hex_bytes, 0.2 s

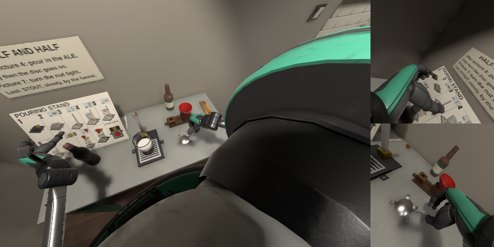R 55 615 381, -2 100 0, -48 -1 88, 22, tips 15 29 124, 24 66 125, 6 66 125, -10 40 66, -22 39 59. L -522 416 212, -34 26 90, 94 1 35, 88, tips 15 5 124, 21 -98 126, 4 -98 125, -13 -98 121, -28 -97 106. Base. Head -41 56. Camera 709, 0 83 56, 100 -1 0

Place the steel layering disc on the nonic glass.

80080080080A7FB7FCC4D800800800800800800800800800800800800800800800800800800800800800146800800800800800800800800800800800800800800800800800800800800
